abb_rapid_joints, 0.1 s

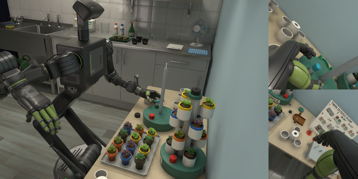R joints 109 124 -70 106 100 -92 -16, 201 -581 315, 0 -2 -100, 100 -1 0, 96, tips 15 -12 123, 21 106 124, 4 106 125, -13 107 122, -28 104 102. L joints -7 30 -29 121 -36 -29 146, 459 107 106, 62 -77 -13, -78 -63 5, 62, tips 15 -8 124, 23 -85 126, 7 -86 125, -10 -40 66, -22 -40 59. Torso joints 382. Base. Camera 649 -1027 734, -26 86 -44, 95 32 6
T_ROB_R: MoveAbsJ [109.3,123.9,-70.0,106.5,99.7,-91.8,-15.7], vmax, fine, tool0;
T_ROB_R: g_MoveTo 96.0;
T_ROB_R: Set_thumb [15.0,-12.1,123.1];
T_ROB_R: Set_index [21.1,105.7,124.2];
T_ROB_R: Set_middle [4.0,106.4,125.3];
T_ROB_R: Set_ring [-12.5,106.7,121.6];
T_ROB_R: Set_little [-28.1,104.4,102.2];
T_ROB_L: MoveAbsJ [-7.3,30.0,-28.7,120.5,-35.7,-28.5,146.1], vmax, fine, tool0;
T_ROB_L: g_MoveTo 62.1;
T_ROB_L: Set_thumb [14.9,-8.3,124.0];
T_ROB_L: Set_index [23.3,-85.2,125.6];
T_ROB_L: Set_middle [6.7,-85.8,125.5];
T_ROB_L: Set_ring [-9.7,-40.5,65.8];
T_ROB_L: Set_little [-21.9,-39.7,58.9];
Set_torso [382.2];
Set_base [0.0,0.0,0.0];

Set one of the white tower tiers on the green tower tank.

T_ROB_R: MoveAbsJ [109.3,123.9,-69.9,106.6,99.7,-91.8,-15.7], vmax, fine, tool0;
T_ROB_R: Set_thumb [14.9,-12.0,123.1];
T_ROB_R: Set_index [21.1,105.6,124.3];
T_ROB_R: Set_middle [3.9,106.3,125.3];
T_ROB_R: Set_ring [-12.6,106.7,121.6];
T_ROB_L: MoveAbsJ [-9.8,38.4,-26.5,125.7,-30.0,-29.6,145.9], vmax, fine, tool0;
T_ROB_L: g_MoveTo 62.9;
T_ROB_L: Set_thumb [14.9,-7.4,124.7];
T_ROB_L: Set_index [23.1,-84.9,125.5];
T_ROB_L: Set_middle [6.6,-85.8,125.4];
T_ROB_L: Set_ring [-9.7,-40.5,66.2];
T_ROB_L: Set_little [-21.3,-39.2,59.4];
Set_base [-0.1,-0.1,0.0];
